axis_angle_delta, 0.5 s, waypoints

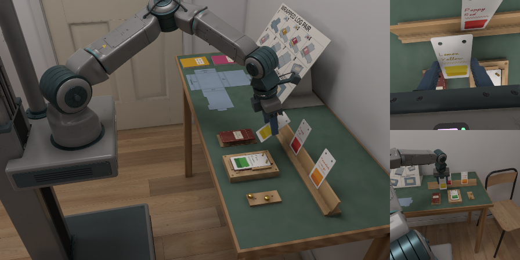R 650 -117 94, 26 -1 -97, -2 -100 0, 53. Base. Camera 252 -886 715, 16 78 -61, 98 -20 0

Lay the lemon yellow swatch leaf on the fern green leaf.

position: -5.4 -4.9 -1.4; rotation: 0.01 1.00 0.01 25.5; gripper: 4.7
